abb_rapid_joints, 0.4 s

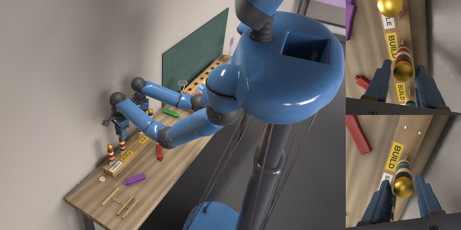R joints -12 26 83 0 -109 81, 572 -111 179, 0 0 -100, 94 35 0, 38. L joints -18 33 71 0 -104 -101, 602 46 181, 0 0 -100, 88 -48 0, 39. Torso joints 782. Base. Camera -54 1046 1296, 27 -72 -64, -93 -38 3
T_ROB_R: MoveAbsJ [-12.1,25.7,83.2,-0.1,-109.0,81.4], vmax, fine, tool0;
T_ROB_R: g_MoveTo 38.1;
T_ROB_L: MoveAbsJ [-18.1,33.4,70.7,-0.3,-103.9,-100.9], vmax, fine, tool0;
T_ROB_L: g_MoveTo 38.6;
Set_torso [781.8];
Set_base [0.0,0.0,0.0];

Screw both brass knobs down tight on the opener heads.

T_ROB_R: MoveAbsJ [-12.2,25.8,83.1,-0.2,-109.0,41.8], vmax, fine, tool0;
T_ROB_L: MoveAbsJ [-18.1,33.6,70.4,-0.3,-104.0,-61.4], vmax, fine, tool0;
T_ROB_L: g_MoveTo 39.2;
Set_base [0.1,0.1,0.0];
